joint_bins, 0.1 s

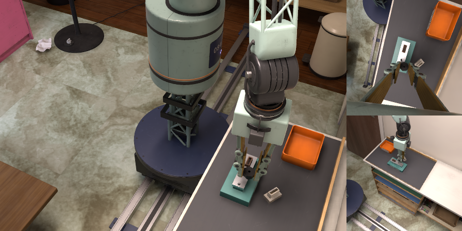R joints 52 41 118 0 22 -151, 440 -529 112, 0 1 -100, 99 14 0, 30. Torso joints 160. Base. Camera 546 -1182 976, -31 62 -72, 90 44 -1

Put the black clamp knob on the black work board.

127 130 123 127 131 143 1 128 128 128 128
